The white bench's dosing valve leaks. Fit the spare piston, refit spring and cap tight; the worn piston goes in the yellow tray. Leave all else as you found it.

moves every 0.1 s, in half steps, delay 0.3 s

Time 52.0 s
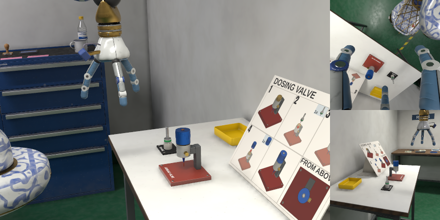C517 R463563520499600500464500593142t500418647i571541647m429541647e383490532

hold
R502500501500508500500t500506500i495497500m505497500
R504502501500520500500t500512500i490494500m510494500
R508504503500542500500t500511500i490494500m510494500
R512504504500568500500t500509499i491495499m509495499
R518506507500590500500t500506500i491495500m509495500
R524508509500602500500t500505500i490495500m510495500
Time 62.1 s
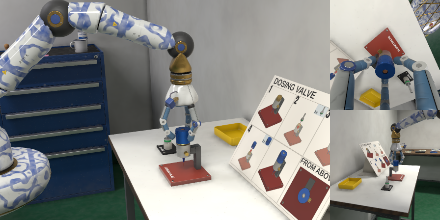C517 R507599537500600500438499579047t500468647i526516646m472516646e429514535

R500500500500612503500
R500500500500614500500
R501500498500614500500
R500500500500614500500
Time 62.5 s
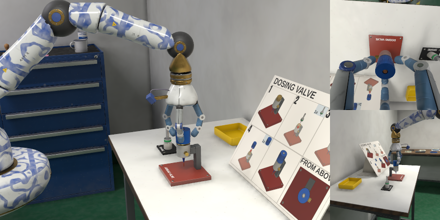C517 R507599538499600500530500595050t500467647i529517646m471516646e429515539

R500500500500612500500
R500498500500612500500
R498500499500614500500
R498500499499614502500e502510530
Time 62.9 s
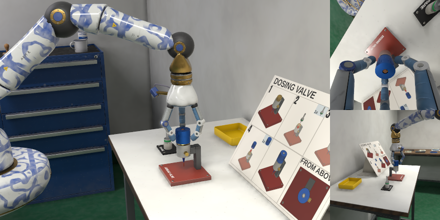C517 R507599537499600501592501539050t500467647i529517646m471516646e429516544

R500500500499614502500
R502500501500612500500
R500500500500612500500
R500498500500612500500
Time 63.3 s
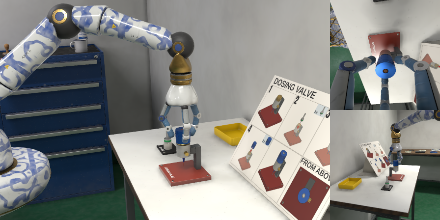C517 R507599537499600500589501454050t500467647i529517646m471516646e429517549

R500500500498614499500
R500500500498614499500e502516527
R500498500500614500500
R500500500500614500500
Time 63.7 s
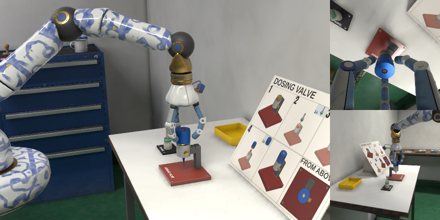C517 R507599537499600501523501403050t500467647i529517646m471516646e430520554

R500500500500612500500
R500500500500612500500
R499500502500612500500e504522527
R498500499500612500500e508530532
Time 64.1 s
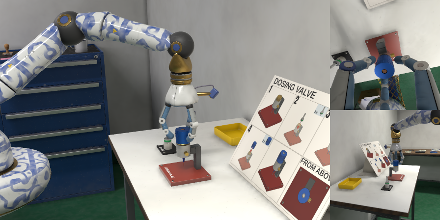C517 R507599537499600501441500419050t500467647i529517646m471516646e430523559

R500500500499612502500
R500500500499606502500
R500500500500566500500
hold
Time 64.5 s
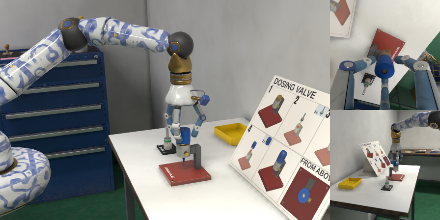C517 R507599537500600501400500492050t500467647i529517646m471516646e431528564

hold
R500500500500500500500
hold
Rt500503500i498499500m502499500
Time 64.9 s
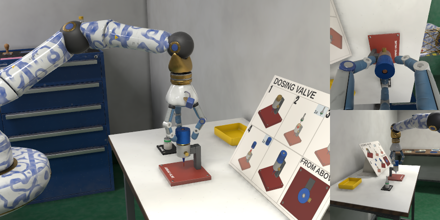C517 R507599537500600501405499532050t500467647i529517646m471516646e432531567

R500498500500498500500t500505500i496498500m504498500
Rt500505500m504498500
R500500500500498500500t500505500i496497500m504498500
R500500500500496500500t500505500i496497500m504498500
Rt500500499m504498500
R497500500500496500500t500505498i495497498m505497498
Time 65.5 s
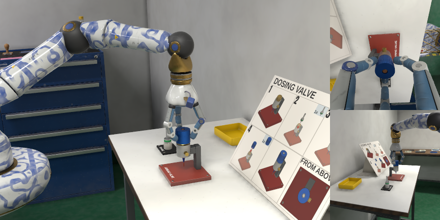C517 R507599537500600501405499531043t500472647i526515646m474515646e432530566

R497500500500490500500t500516494i483490492m518490492
R500500500500482500500t500526488i472484483m528485483
R500500500500464500500t500528486i470482480m531483480
R498498499500442500500
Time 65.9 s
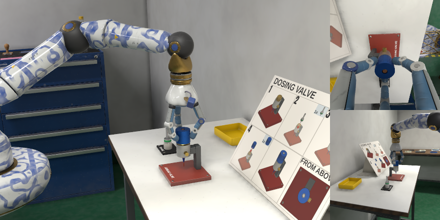C517 R507599537500600501404499529039t500472647i523514647m476513647e432530566

R498498499500416500500i471481481
R498498499500394500500e497486488
R498498499500384500500
R498498499500384500500
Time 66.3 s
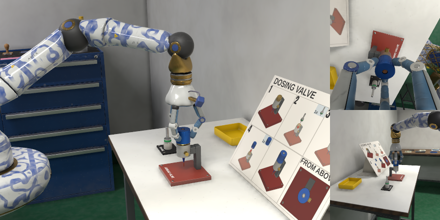C517 R507599537500600500400500493035t500475646i521514645m477512646e431529565

R498498499500384500500
R498498499500384500500
R498498499500384500500i472480481m531484481
R498498499500384500500
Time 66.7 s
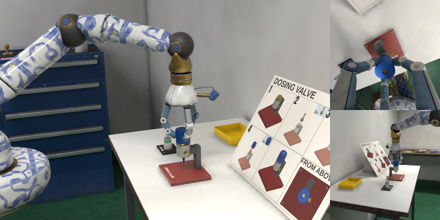C517 R507599537499600500441500420035t500475646i521514645m478512646e431525562

R498498499500384500500e498488480
R498498499500384500500
R500498500500384500500
R500498500502384501500
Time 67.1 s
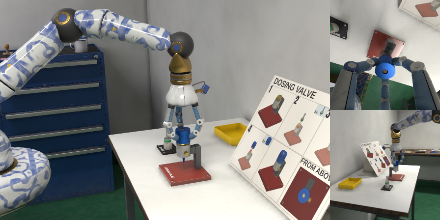C517 R507599538499600500514500401035t500475646i522513645m478512645e430521556

R500498500500384500500
R500498500500384500500
R498498499500384500500e499492482
R500498500500384500500
